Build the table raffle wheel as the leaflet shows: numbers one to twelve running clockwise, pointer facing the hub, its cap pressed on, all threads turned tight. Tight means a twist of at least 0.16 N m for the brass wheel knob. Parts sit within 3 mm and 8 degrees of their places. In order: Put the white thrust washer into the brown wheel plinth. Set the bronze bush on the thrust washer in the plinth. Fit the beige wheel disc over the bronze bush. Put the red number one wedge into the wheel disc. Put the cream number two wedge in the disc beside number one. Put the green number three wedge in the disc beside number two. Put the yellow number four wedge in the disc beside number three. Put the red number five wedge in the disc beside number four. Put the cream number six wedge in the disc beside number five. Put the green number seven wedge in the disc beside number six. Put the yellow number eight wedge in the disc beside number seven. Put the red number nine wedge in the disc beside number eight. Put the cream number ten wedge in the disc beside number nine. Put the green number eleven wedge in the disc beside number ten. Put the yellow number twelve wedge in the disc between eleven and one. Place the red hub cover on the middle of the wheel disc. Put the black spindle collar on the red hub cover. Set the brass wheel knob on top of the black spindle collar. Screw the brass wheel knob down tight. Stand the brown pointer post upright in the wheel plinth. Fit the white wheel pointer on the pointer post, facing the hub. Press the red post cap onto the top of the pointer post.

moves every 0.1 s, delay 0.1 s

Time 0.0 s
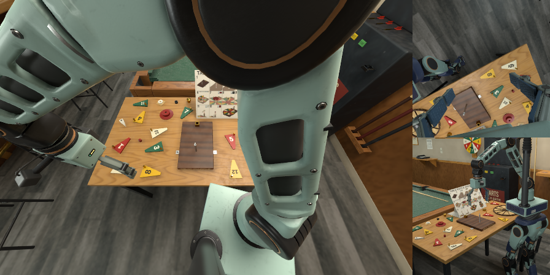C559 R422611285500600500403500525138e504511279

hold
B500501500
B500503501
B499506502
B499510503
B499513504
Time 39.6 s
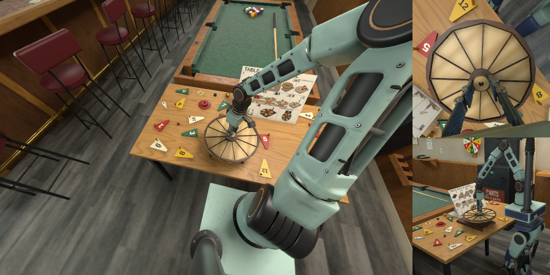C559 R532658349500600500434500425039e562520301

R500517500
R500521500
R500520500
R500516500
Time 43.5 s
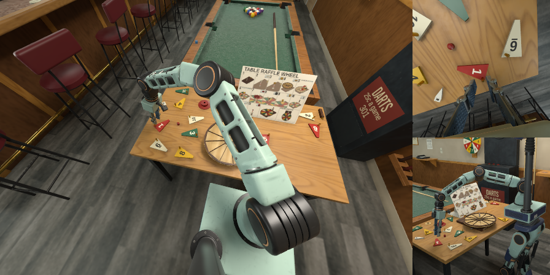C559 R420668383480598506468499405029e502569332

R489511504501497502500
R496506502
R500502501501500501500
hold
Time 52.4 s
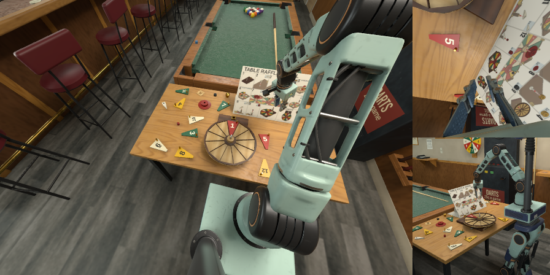C559 R604645387536592517458500591030e557526311

R559495509502497496500
R559497508502497496500
R560499508502497496500
R560502508503497496500
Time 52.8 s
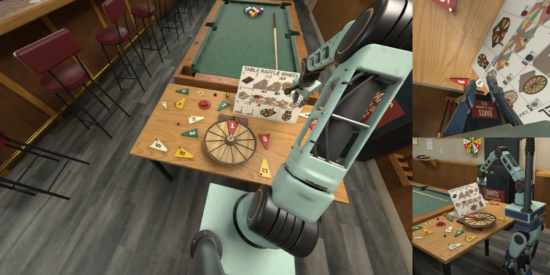C559 R630643390539590520454500589030e570532311

R558507508503496496500
R558512508503496496500
R555520509503497496500
R551527508503497496500
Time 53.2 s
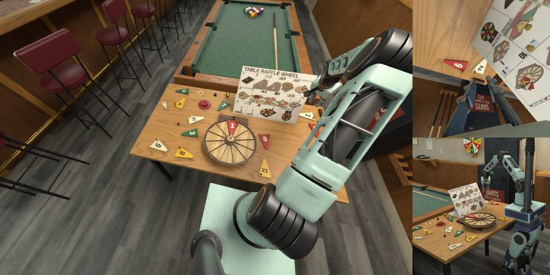C559 R656645393543587525449500586030e584544311

R541535507503497496500
R531541505503497497500
R519541504502497497500
R509534503
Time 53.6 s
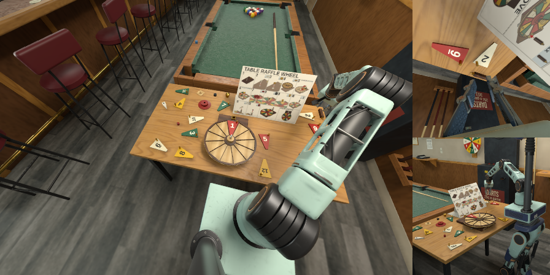C559 R676660396545584530446500584030e595563313

R502525502501499498500
R499517501
R499509500
hold
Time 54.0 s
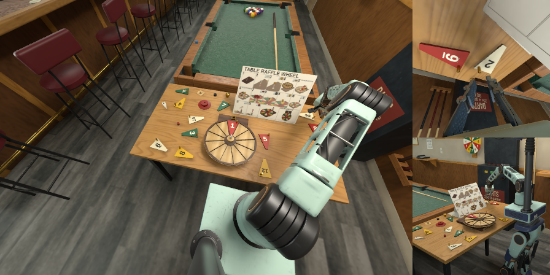C559 R678671396547583531444500583030e597572315

hold
R497507500
R496515499
R496520498
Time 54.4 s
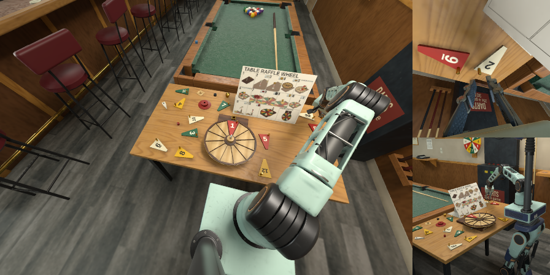C559 R678673396547583532444500583030e597573315

R498519499
R499515500
R500510500
R500503500501500500500
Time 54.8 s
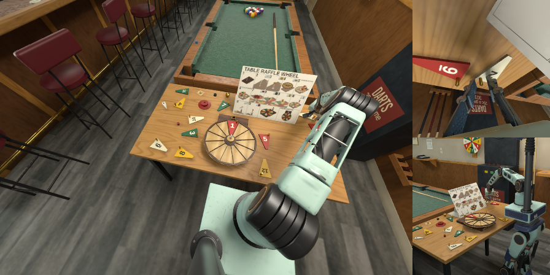C559 R677681396547583531444500583030e596577317

R500501500
hold
R500500500500500500470
R500500500
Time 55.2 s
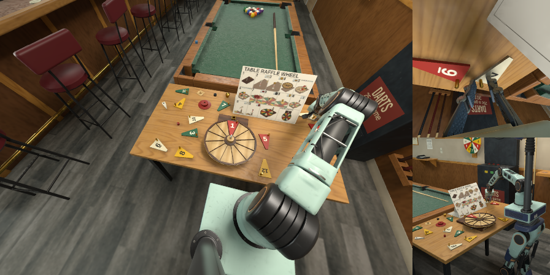C559 R677682396547582532444500583030e597578317

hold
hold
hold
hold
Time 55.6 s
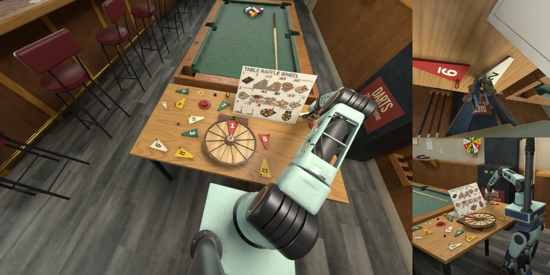C559 R677682396547582532444500583009e596578317

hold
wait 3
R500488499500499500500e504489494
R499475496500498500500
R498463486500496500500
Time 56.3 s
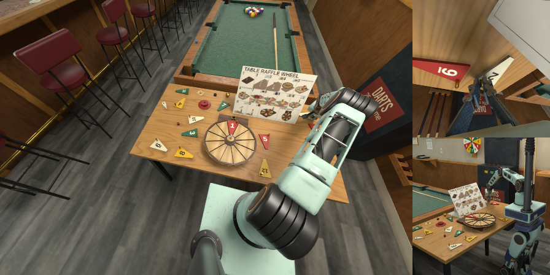C559 R677681395547582532444500583009e597576316

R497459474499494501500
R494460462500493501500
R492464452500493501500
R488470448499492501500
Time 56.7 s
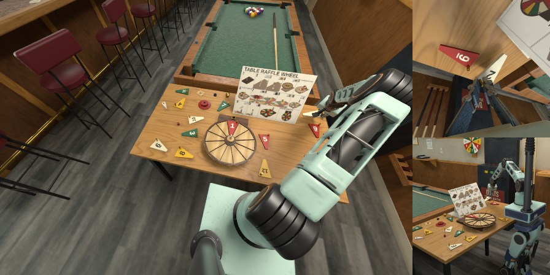C559 R675664385545582536437500578011e598555306

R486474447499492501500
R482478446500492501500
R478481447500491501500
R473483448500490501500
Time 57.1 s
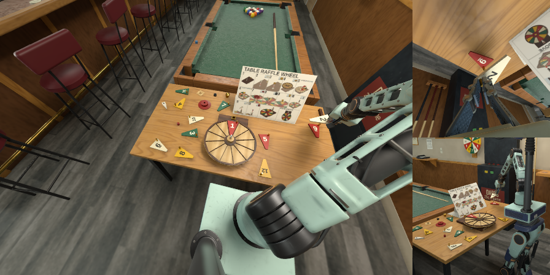C559 R669652362540582541429500570009e598535286

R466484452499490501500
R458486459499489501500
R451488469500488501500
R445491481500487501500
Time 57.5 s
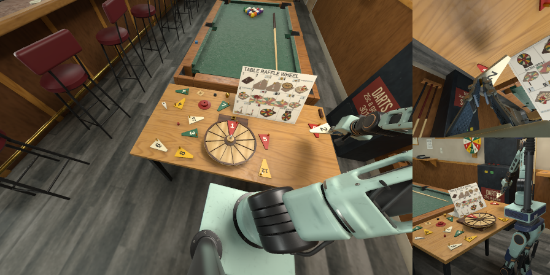C559 R654645341534582546419501559009e593522264

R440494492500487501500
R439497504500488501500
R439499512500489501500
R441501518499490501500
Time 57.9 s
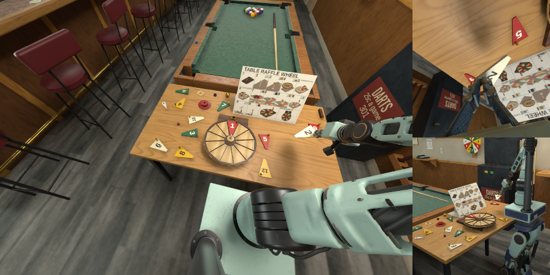C559 R628642337525582552410501543009e584514256

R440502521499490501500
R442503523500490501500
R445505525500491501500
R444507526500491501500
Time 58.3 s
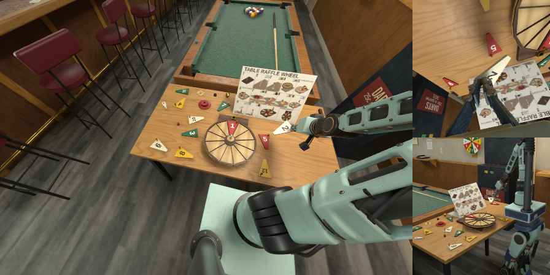C559 R603642346516582554404500529009e573510266

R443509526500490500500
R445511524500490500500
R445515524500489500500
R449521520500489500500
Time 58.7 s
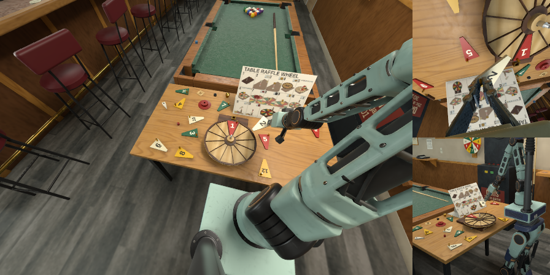C559 R579646357508583556401500515009e564510280

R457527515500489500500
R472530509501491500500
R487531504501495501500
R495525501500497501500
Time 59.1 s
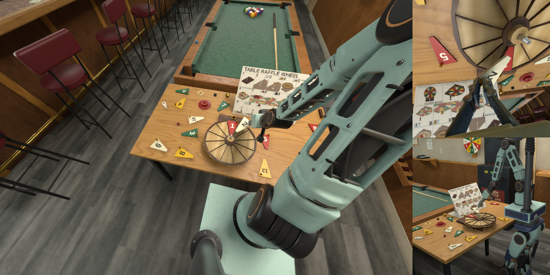C559 R560657364500582557400501499009e562517296

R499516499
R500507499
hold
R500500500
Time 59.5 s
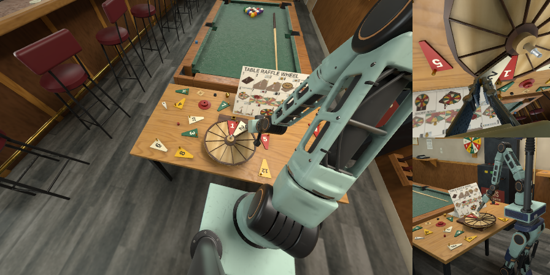C559 R559665365498582557400500497009e565523303

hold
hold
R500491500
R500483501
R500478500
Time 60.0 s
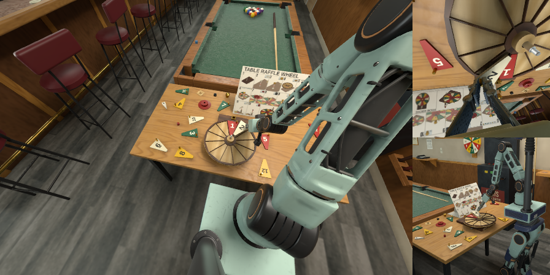C559 R559663365498582557400500497009e564522302

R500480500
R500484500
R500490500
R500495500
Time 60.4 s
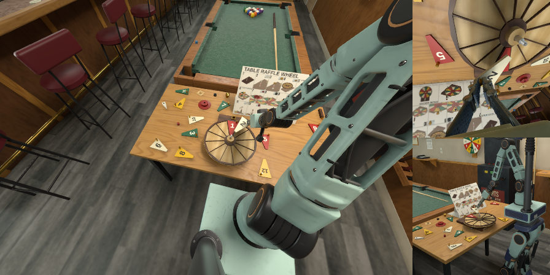C559 R559655365498582557400500497009e562516294

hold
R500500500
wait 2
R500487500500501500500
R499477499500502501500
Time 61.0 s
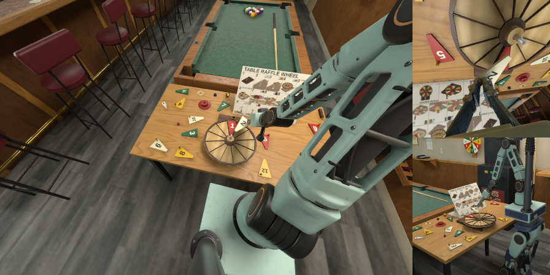C559 R559653364498582557400500497009e561515293

R499491498500503501500
R500515499500503501500
R500531501
R501535500
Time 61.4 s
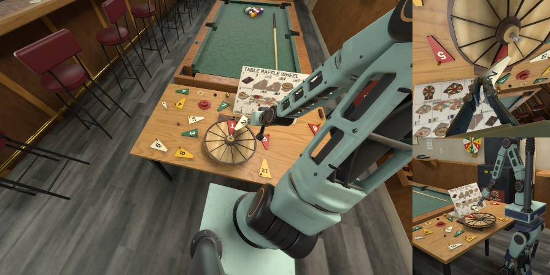C559 R559653364499583556400498501009e560513291

R501527499
R500518499
R499508500
hold
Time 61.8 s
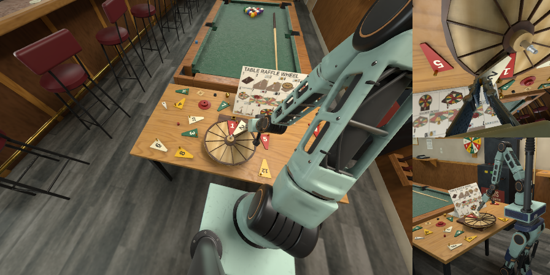C559 R559664364499582557400498501009e563521302

R500500499
hold
hold
hold
R499503501
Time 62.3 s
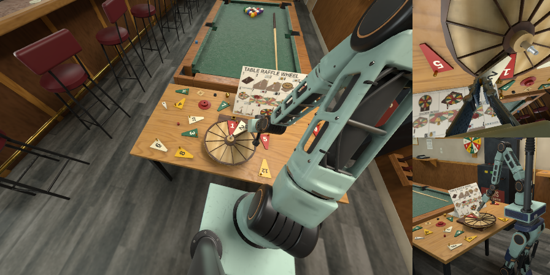C559 R559664364499582557400498501009e563522303

R499505501499499500500
R499506501
R500506500
R500506500
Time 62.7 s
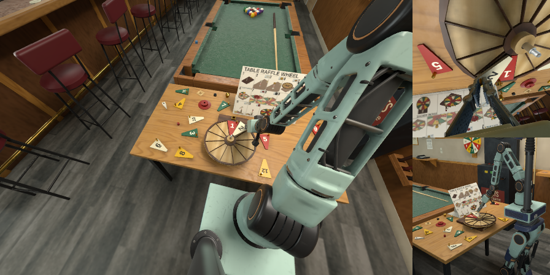C559 R558666364499583556400498500009e564523304

R500506500
R500505500
hold
R500502500
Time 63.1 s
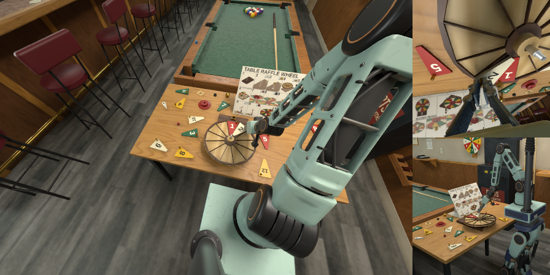C559 R558668365499583556400498500009e564525306

hold
hold
R500502500499500500517
hold
hold
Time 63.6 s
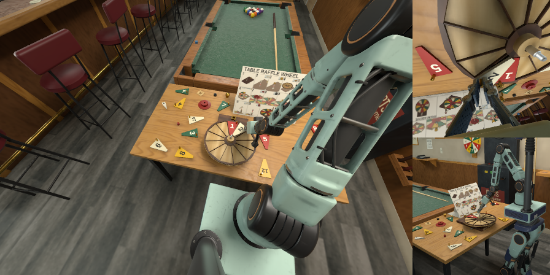C559 R558669364499583556400498500015e565525306

hold
hold
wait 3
R499488500
R497479499500502500504
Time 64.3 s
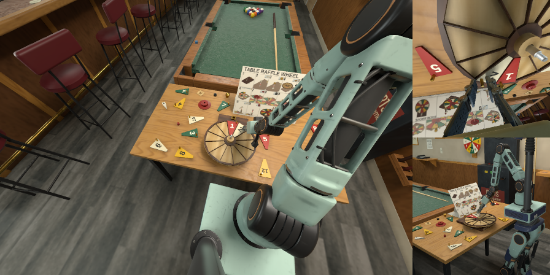C559 R558669364499583555400498500026e564525307

R486481498500509500500
R473489497499518500500
R463495496498521499500
R458497496499521499500
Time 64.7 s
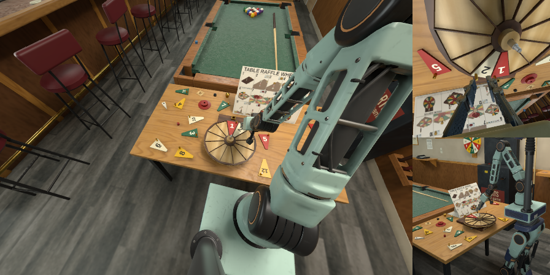C559 R552662364506584555401498514030e551518303

R457500496499520499500
R460501498499517499500
R464502500498515500500
R467502500497514501500
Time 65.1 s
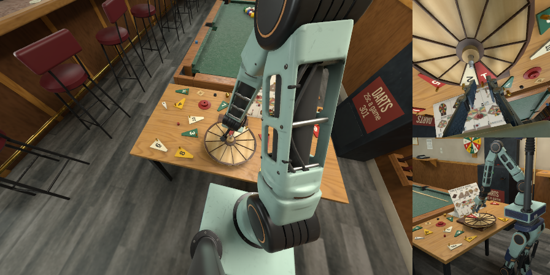C559 R534661362521584549409499542030e523518303

R468502500497513502500e470506494
R466503501496514503500e491506503
R468505500495514503500e507507513
R468505500494514504500e511509517
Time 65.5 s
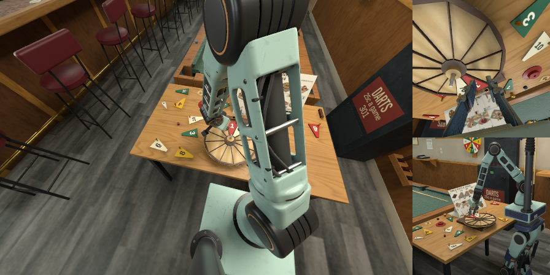C559 R519662363528587540420499560030e510520302

R458506502492518508500
R448509503489523513500
R445511503487526517500
R449512504488526519500
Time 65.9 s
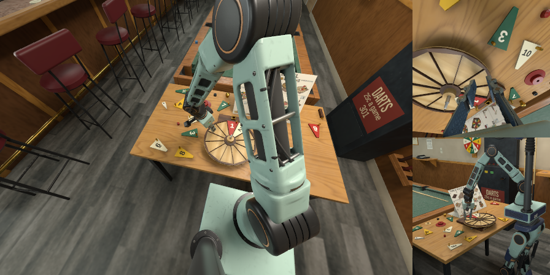C559 R500664364526594521439499579030e514527311

R461513504491523518500e521523526
R473514503494519515500e526521523
R486513502497513510500e522516516
R495510501499508506500e514510509
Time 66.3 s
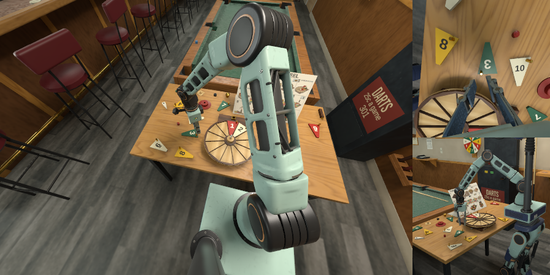C559 R482670366505600501470501595030e523537323

R499506500500504503500
hold
R501501500
hold
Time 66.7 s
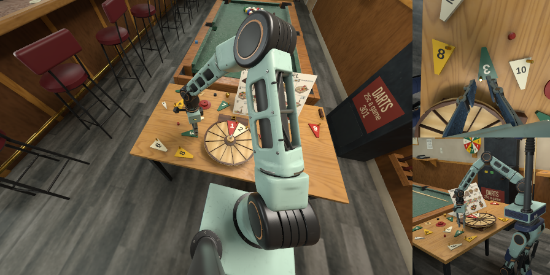C559 R481672366500600500477500597030e526540325

hold
R502508500
R503515499
R503519499
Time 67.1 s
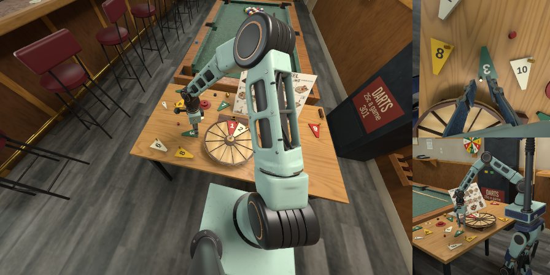C559 R481675366500600500477500597030e526540326

R501518500
R500515500
R500509500
R500504500
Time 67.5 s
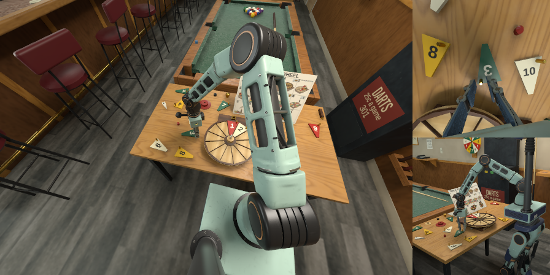C559 R482682366500600500477500597030e525545328

hold
hold
R500500500500500500470
hold
hold
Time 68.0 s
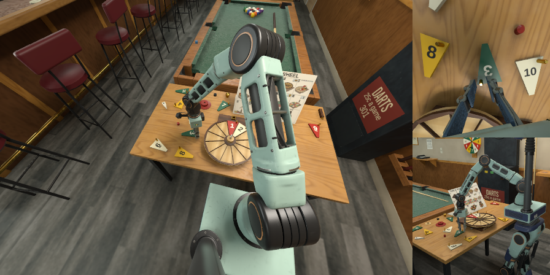C559 R482683366500600500477500597027e525546329

hold
hold
hold
hold
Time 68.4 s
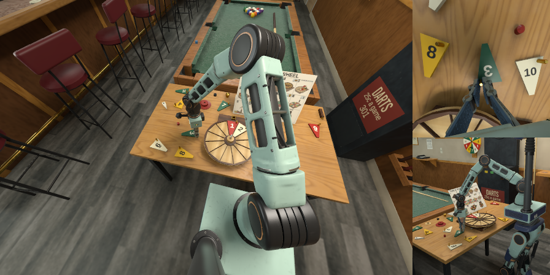C559 R482683366500600500477500597009e525546329

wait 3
R501487500
R504473499
R515462498500498500500
R526458497499497500500e526469480
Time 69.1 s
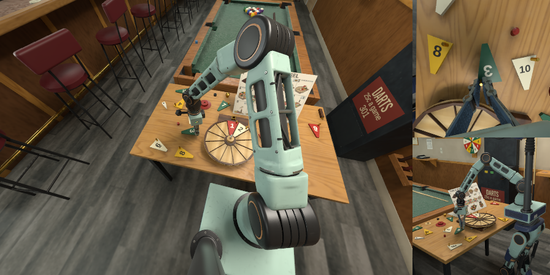C559 R483675365500600501477499597009e527542327

R538457495499497501500e536469477
R547461493499497501500e545474476
R552467492498497500500e544478475
R556472492498497500500e538480473
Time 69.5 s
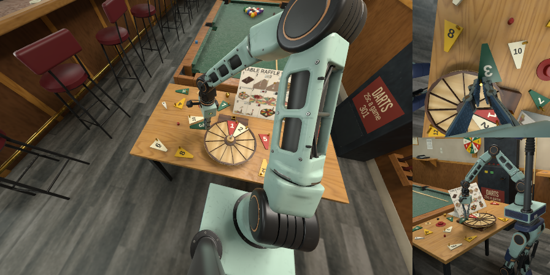C559 R501657363499600501472499596009e542528316

R558477492499497500500
R560482491499497500500
R561487491499497500500
R561491491499497500500e537496475
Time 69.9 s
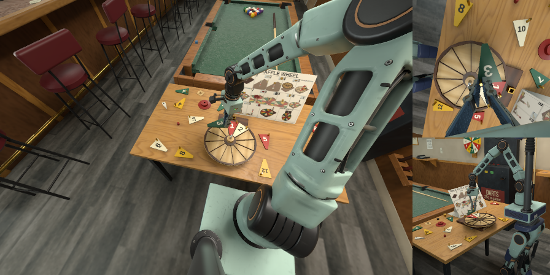C559 R527647359499600500467500594009e557520303

R561497491499496500500e536500478
R561505491499496500500e530503483
R554518492500497500500
R545528494500497500500
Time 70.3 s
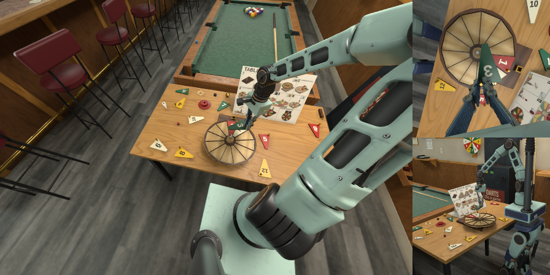C559 R554648355498600499462500593009e572519293

R529534496500497499500
R514534498500498499500
R503526499
R500517500
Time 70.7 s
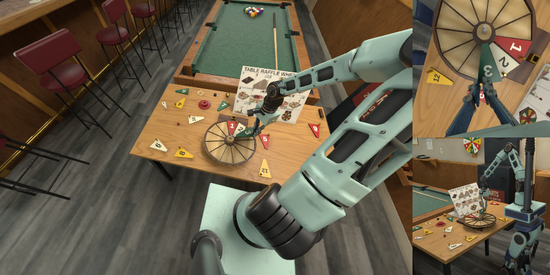C559 R565662353498600498459501591009e582527296

R500508499
hold
hold
hold
